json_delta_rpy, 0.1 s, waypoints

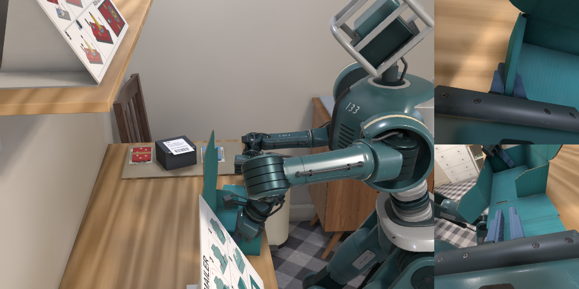R 384 -198 822, 3 96 -28, 100 -3 0, 11. L 427 115 803, 53 -1 -85, -3 -100 -1, 9. Base. Camera 325 1320 1670, 10 -90 -42, -100 -10 -2

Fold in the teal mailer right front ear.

{"right": {"position": {"x": -101.5, "y": 4.2, "z": 0.2}, "rotation": {"roll": -1.3, "pitch": 0.1, "yaw": 0.6}, "grip": 0.00}, "left": {"position": {"x": -0.2, "y": 0.5, "z": -0.9}, "rotation": {"roll": 0.1, "pitch": -0.6, "yaw": 0.1}, "grip": 0.04}, "base": {"forward": -0.5, "left": 0.0, "turn_left": 0.0}}
